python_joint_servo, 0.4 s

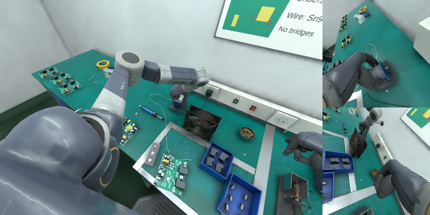R joints 58 54 -51 105 75 -89 -22, 476 -203 193, 8 11 -99, 64 76 14, 0, tips 21 44 80, 17 46 124, 6 43 74, -10 40 66, -22 39 60. L joints 25 91 -109 61 72 -89 135, 610 269 75, 14 -9 -99, 5 -99 10, 41, tips 14 -17 124, 24 -74 125, 5 -74 125, -10 -43 56, -22 -42 51. Torso joints 499. Base. Head 35 48. Camera 100 46 608, 54 38 -75, 57 -82 0
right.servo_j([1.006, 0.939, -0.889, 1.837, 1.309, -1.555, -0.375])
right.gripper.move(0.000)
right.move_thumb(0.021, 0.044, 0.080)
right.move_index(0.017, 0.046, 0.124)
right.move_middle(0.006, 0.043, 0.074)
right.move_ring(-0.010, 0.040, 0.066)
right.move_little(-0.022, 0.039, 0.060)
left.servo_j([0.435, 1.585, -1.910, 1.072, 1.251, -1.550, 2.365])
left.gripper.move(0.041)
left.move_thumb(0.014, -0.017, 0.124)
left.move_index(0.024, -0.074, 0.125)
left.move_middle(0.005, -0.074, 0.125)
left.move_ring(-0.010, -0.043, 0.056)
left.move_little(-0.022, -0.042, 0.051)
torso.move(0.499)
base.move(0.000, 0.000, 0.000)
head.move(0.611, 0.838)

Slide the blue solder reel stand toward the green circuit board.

right.servo_j([1.008, 0.936, -0.891, 1.839, 1.308, -1.555, -0.377])
right.move_thumb(0.021, 0.044, 0.081)
right.move_index(0.017, 0.048, 0.124)
right.move_middle(0.006, 0.043, 0.075)
right.move_ring(-0.010, 0.040, 0.067)
right.move_little(-0.023, 0.038, 0.060)
left.servo_j([0.450, 1.582, -1.906, 1.048, 1.245, -1.538, 2.330])
left.gripper.move(0.027)
left.move_thumb(0.019, -0.059, 0.108)
left.move_index(0.022, -0.053, 0.119)
left.move_middle(0.005, -0.052, 0.117)
left.move_ring(-0.010, -0.043, 0.055)
head.move(0.610, 0.839)
